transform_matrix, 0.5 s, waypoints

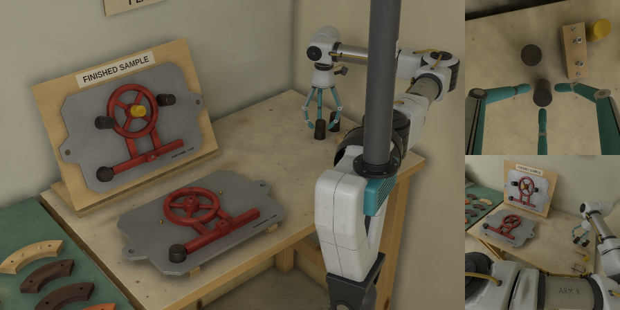R 385 -664 55, 0 0 -100, -49 87 0, 50, tips 0 -31 199, 27 16 199, -27 16 199. Base. Camera -320 1039 1141, 44 -71 -55, -86 -51 -2
matrix: -0.873 -0.489 -0.001 0.385 -0.489 0.873 -0.001 -0.664 0.002 0.000 -1.000 0.055; gripper: 0.050; thumb: 0.000 -0.031 0.199; index: 0.027 0.016 0.199; middle: -0.027 0.016 0.199
base: 0.000 0.000 0.000

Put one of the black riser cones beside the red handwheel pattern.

matrix: -0.873 -0.489 0.000 0.385 -0.489 0.873 -0.002 -0.664 0.001 -0.002 -1.000 0.045; gripper: 0.047; thumb: 0.000 -0.028 0.199; index: 0.025 0.015 0.199; middle: -0.025 0.015 0.199
